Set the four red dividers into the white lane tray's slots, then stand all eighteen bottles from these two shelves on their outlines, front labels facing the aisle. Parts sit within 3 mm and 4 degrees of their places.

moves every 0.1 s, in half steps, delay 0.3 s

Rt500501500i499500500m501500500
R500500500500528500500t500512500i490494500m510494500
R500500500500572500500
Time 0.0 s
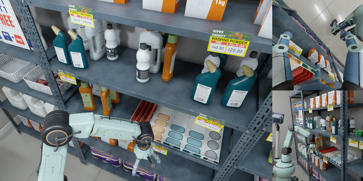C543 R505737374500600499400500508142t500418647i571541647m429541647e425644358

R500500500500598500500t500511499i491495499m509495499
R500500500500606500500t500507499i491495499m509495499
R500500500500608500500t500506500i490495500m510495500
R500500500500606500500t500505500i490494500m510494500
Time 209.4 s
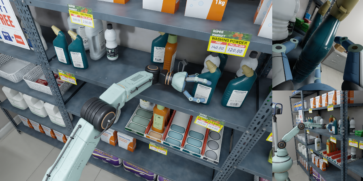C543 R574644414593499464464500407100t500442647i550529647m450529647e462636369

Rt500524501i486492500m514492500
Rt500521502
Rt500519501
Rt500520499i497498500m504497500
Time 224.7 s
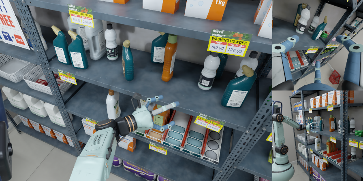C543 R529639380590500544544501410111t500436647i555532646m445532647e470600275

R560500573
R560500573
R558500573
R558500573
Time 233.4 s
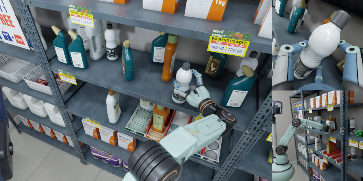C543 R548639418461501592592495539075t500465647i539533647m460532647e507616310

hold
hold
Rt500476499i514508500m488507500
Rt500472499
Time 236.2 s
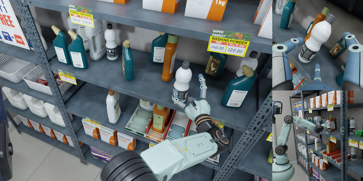C543 R550639402489501599599496511125t500449646i569540646m431540647e491606296

R472500501500536500500
R474500501498534500500
R478500502498532502500
R480500500500528502500
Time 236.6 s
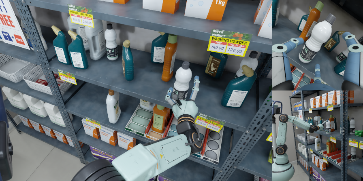C543 R545639402516500599599496484125t500449646i569540646m431540647e477602288

R482502500500524500500
R484500500500524500500
R484500500500524500500
R484500500502522500500
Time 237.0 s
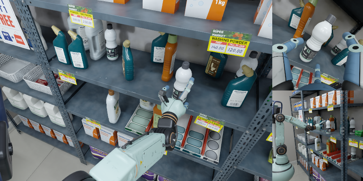C543 R541639402539500592592496461125t500449646i569540646m431540647e470600282

R484500502502524500500
R484500502500526500500
R482500502500528500500
R478500502500532500500
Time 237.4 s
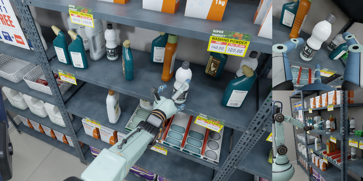C543 R537639402554500584584497446125t500449646i569540646m431540647e469600280

R476502501500536500500
R476502501500538500500
R476504501500538502500
R478502502500536502500t500499500
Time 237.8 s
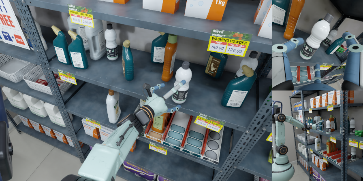C543 R533639402571499571571497429125t500449646i569540646m431540647e471600283

R478502502500536500500
R477502504500536498500
R479500508500536500500
R485500512502534500500
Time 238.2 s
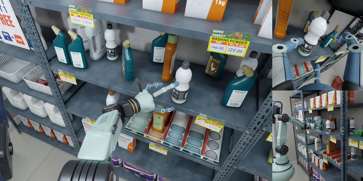C543 R529639402587500548548498413125t500449646i569540646m431540647e471602293

R492500515502532498500
R502502518502524500500
R510502519502516500500
R509500511502508500500
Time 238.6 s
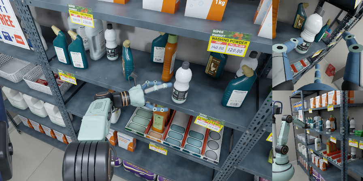C543 R525639403597500523523499403125t500448646i569540646m431540647e469606308

hold
hold
hold
Rt500487501i495497500m504498500
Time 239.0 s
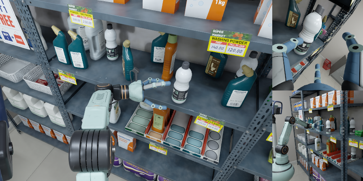C543 R526639406600500510510500400125t500448646i569540646m431540647e468611318

hold
Ri495496500m505497500
Ri494496500m506497500
Ri493496500m506496500
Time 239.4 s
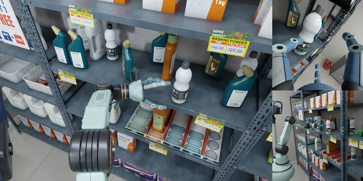C543 R526639406599500510510500401126t500445646i568540647m431539647e468611318

Ri494497500m506496500
Rm504497500
hold
hold
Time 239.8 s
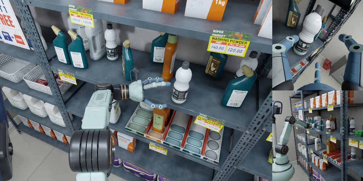C543 R526639406599500510510500401120t500435647i560534647m439535647e468611318

hold
R513500511
R527498525
R539498532502500500500
R545500533
R547500527
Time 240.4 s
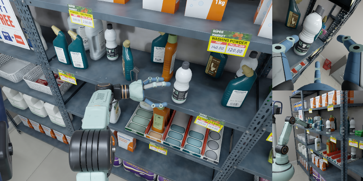C543 R527639407599500510510500401115t500435647i557533647m443533647e468611319

R546500519
R543498511500500498500
R542500507
R538500502
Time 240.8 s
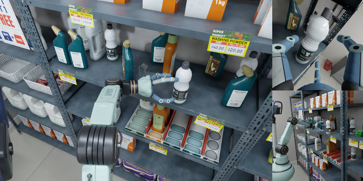C543 R536639413600500510510501400115t500435647i557533647m443532647e471614324

R530500501
R518498502
hold
hold
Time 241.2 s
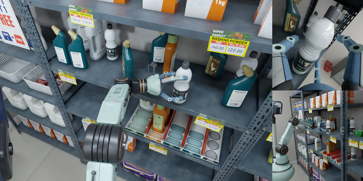C543 R545638415600499510510501400115t500435647i557533647m443532647e474616326

hold
Rt500508500i492495500m509496500
Rt500529501i480489501m519489501
Rt500530500i481489500m519490500
Rt500523499m514492499
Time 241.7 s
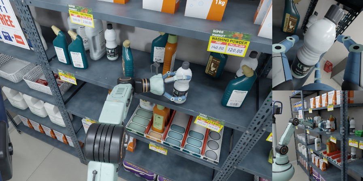C543 R548638415600499510510501400115t500435647i557533647m443532647e475616327

Rt500524495i489492498m514490497
R500502498t500530493i486489498m514488498
Rt500531491i488489498m511489498
Rt500532490i489488498
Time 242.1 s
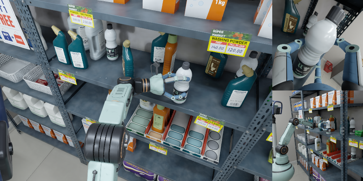C543 R548638415600499510510501400081t500455649i542526647m457527648e475616327

Rt500532489i490487498m509488498
Ri491487499m508487499
hold
hold
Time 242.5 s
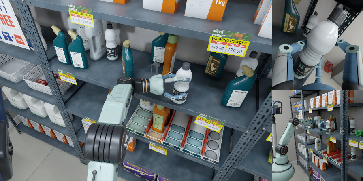C543 R548638415600499510510501400077t500460648i541529647m460529647e475616327

R500498500
R500494500
R500488502498500500500
R498482502496500498500
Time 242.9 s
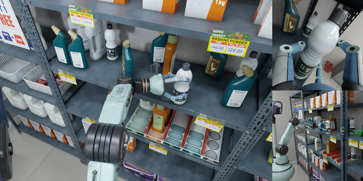C543 R548638415600499510510501400077t500463648i541531647m459531647e475616327

R496474504496500498500
R496470504496500498500
R498480502
R500492500
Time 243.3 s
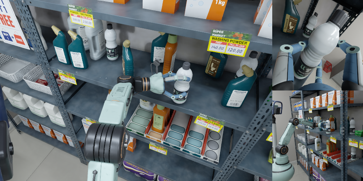C543 R548636416600499510510499400077t500464647i540532647m458532647e475616326

hold
hold
R501498474500496498500
R504500446500492498500
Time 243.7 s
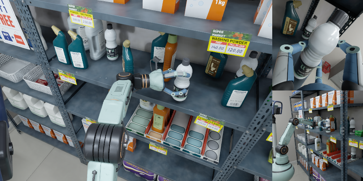C543 R547633416600498510509497400077t500464647i540532647m458532647e475616326

R507502420500488500500
R508510408500486502500
R512522413500488502500
R514536427500488500500
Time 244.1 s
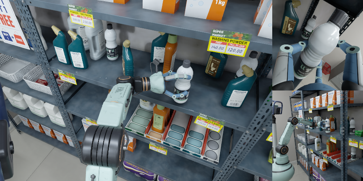C543 R547633411599497513513497401076t500464647i539533647m459531647e475612320

R523556440500488500500
R530572447500486500500
R537584456500486502500
R540590462500486502500
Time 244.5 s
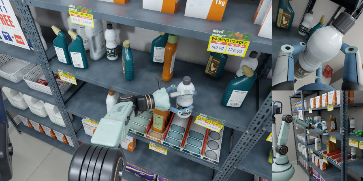C543 R549637395597497522522497402070t500467647i536531647m461530647e474604302

R544596469500486500500
R545594473500486500500
R547594475498486502500
R549594475498484502500
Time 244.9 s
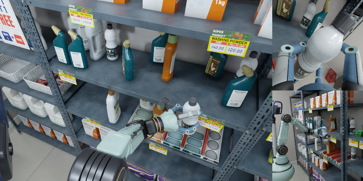C543 R557656384594497535534497406070t500467647i535531647m461530647e476604299

R549596477500484500500
R549594479500486500500
R550592481500484500500
R554594486500484500500
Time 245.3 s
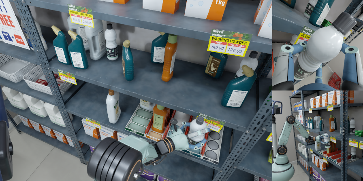C543 R567678378589498545545496411070t500467647i535531647m461531647e486608308

R559592494500484500500
R562586503500484500500
R565576517500484500500
R565562531498484500500
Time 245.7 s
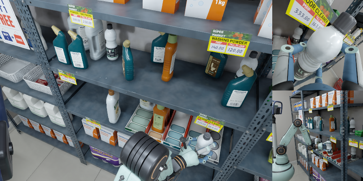C543 R578699375583497556556496417070t500467647i535531647m461531647e504620319

R561538545498486500500
R554516554500486500500
R544500561500488500500
R537494562500488500500
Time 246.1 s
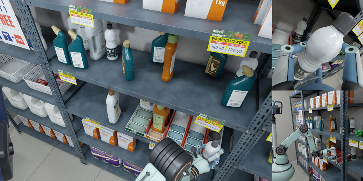C543 R593717379576497565565495424070t500467647i535531647m461531647e523636324

R533494566500488500500
R533496568498488500500
R533498570498488500500
R535500570500488500500
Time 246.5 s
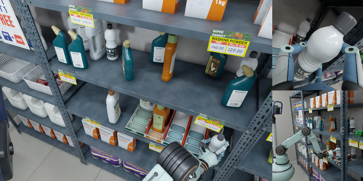C543 R603720391569497572572495431070t500467647i535531647m461531647e528644325

R534506572500490500500
R535510570500492500500
R531520570
R527526567500498500500
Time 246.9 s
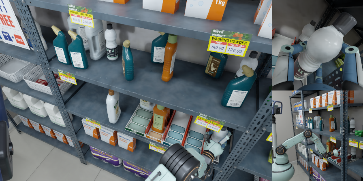C543 R611721406562497578578495438070t500467647i535531647m461531647e531652328

R520522555
R514514540
R506504523
hold
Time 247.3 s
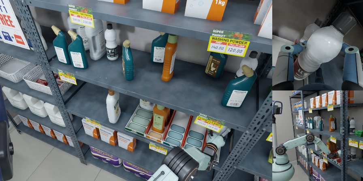C543 R619727421559498581581495441070t500467647i535531647m461531647e534666334

hold
hold
hold
hold
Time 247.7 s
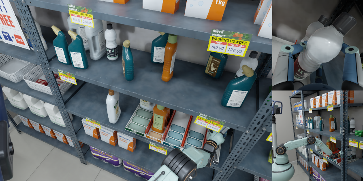C543 R621729426559498581581495441070t500467647i535531647m461531647e535672336

R500496500
hold
hold
R502496504496498504500
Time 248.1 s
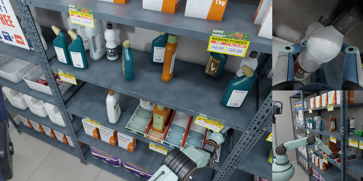C543 R621729426559497581581494441070t500467647i535531647m461531647e535672336

R505496511489498507500
R507494513487498507500
R507496513487496507500
R509498513489498505500
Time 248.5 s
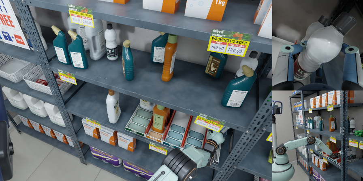C543 R621729427558499581581495442070t500467647i535531647m461531647e535671336

R509504513494500503500
R505512513
R501516508
R500510504
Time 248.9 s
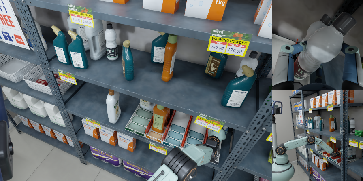C543 R623729430557509582582493443070t500467647i535531647m461531647e534670335

R500500500
hold
hold
Rt500478500i516509500m486508500
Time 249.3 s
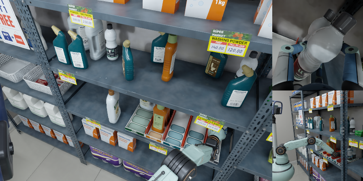C543 R624732432557510582582493443070t500467647i535531647m461531647e535674336

Rt500473500
Rt500470500i520512498m483510499
R500504500t500482498i515507498m488506499
Rt500499499i510500500m491501500
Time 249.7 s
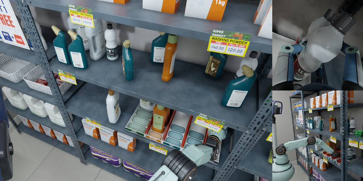C543 R624732432557510582582493443073t500465647i537532647m460531647e535674336

Rt500507500i507496502m492498501
Rt500508501i505496502m493498501
Ri506499501m493500500
Rt500502500i507501499m493502499
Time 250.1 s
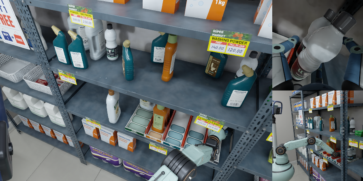C543 R624732432557510582582493443120t500437646i558542646m442540647e535674336

Rt500502500i506502499
hold
hold
R486500478
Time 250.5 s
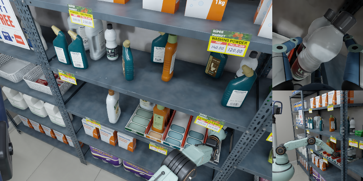C543 R624732432557510582582493443123t500445647i566539647m433539647e535674336

R473498455t500501499
R459496437
R448496428t500502499
R433490432500504500500
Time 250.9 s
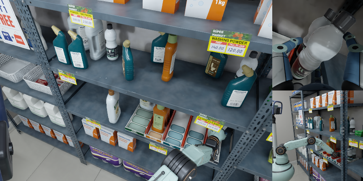C543 R623733430557510582582493443127t500447647i570540647m431540647e535672336

R418482445500510500500t500501500
R407474454500514500500
R404470459500516500500
R405470463500516502500
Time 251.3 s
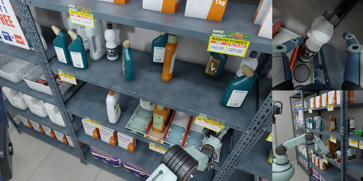C543 R611731416558510581582493443126t500449646i570540647m431540647e532658332

R405468467500516502500
R405466467498516502500
R403466469498518502500
R403464471500518504500
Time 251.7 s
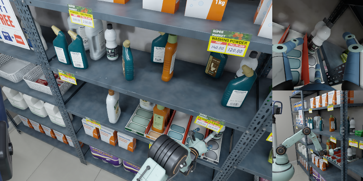C543 R590726406566511574575494434125t500449646i570540647m431540647e520642333

R404460473500518504500
R408450478500518504500
R411442486500516504500
R414436495498516504500
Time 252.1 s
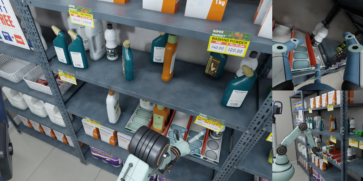C543 R569718399574513565566495425125t500449646i570540647m431540647e504630333

R417430501498516504500
R421426505500516504500
R423428508500516504500
R423426508500516504500
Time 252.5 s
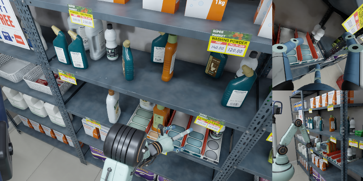C543 R550706396581516556557496418125t500449646i570540647m431540647e487618327

R425426508500516504500
R425426508500514504500
R424426510502514504500
R424428510502516504500
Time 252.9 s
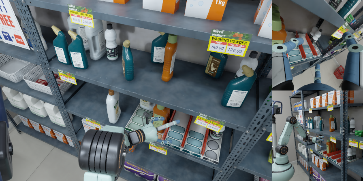C543 R535692397586518547548497413125t500449646i570540647m431540647e474610316

R427428508500516504500
R427428508500516504500
R425426508500516502500
R424426510500514502500
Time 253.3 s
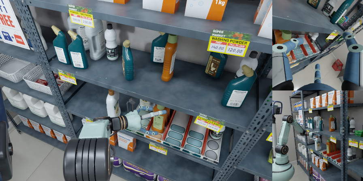C543 R516674398591521536537499407125t500449646i570540647m431540647e467607309

R424428510502514502500
R429432508502514502500
R435436507500514502500
R449450506500510502500
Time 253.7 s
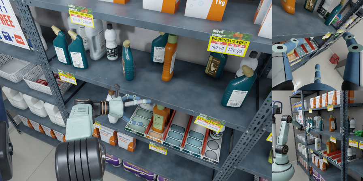C543 R500657400594524525526500403125t500449646i570540647m431540647e463607309

R465466504502506500500
R486484502
R496496500500502500500
hold
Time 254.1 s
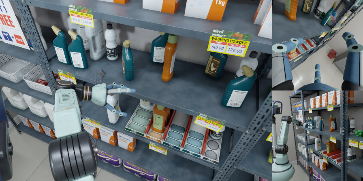C543 R486644401595526516516501401125t500449646i570540647m431540647e457609313

hold
hold
B500503500
B500509500
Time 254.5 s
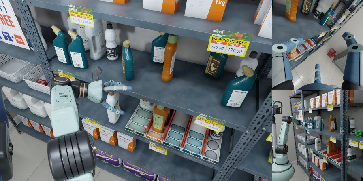C543 R483641401595526514515501401125t500449646i570540647m431540647e456609314

R498500502 B500515500
B500520500
B500525501
B500529501
B500531500
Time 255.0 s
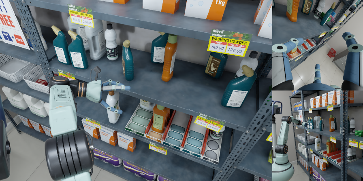C543 R481641402595526514515501401125t500449646i570540647m431540647e453609315

B500534500
B500535501
B499534501
B499533500
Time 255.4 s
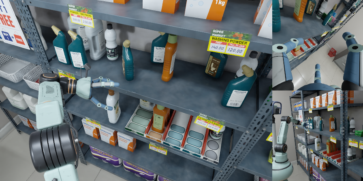C543 R469641408595526515515501401125t500449646i570540647m431540647e442609320

B500531500
B500527500
B500523501
B500518501
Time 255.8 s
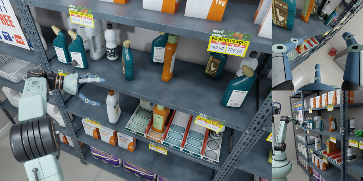C543 R455641414595526515515501401125t500449646i570540647m431540647e428609326

B500513500
B500507500
hold
hold
